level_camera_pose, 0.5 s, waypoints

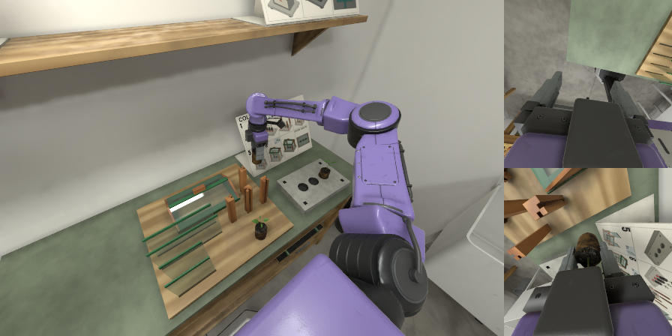R 21 497 570, 0 100 1, -33 -1 94, 44. L -563 304 -65, 0 100 0, 80 0 60, 94. Base. Head -37 46. Camera 685, 0 72 70, 100 0 0
R505624392500600501467499594044 L359576234500600500580500560094 B500500500 E500500

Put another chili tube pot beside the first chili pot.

R552637388500600500452500588038
